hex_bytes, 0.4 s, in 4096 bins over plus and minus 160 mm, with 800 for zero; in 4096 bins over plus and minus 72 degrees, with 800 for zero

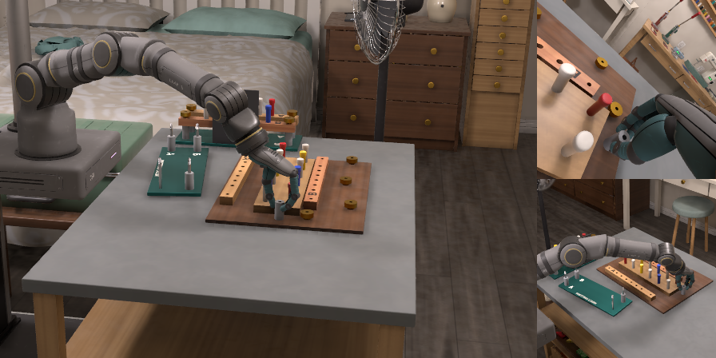R 34 621 1577, -1 100 0, 94 1 -34, 11, tips 13 27 105, 18 51 105, 4 50 105. Base. Camera 662, 1 34 94, 100 -2 0

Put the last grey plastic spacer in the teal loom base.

8715B668A8007F96CBFFF7F67E0803806812807800800800800800800
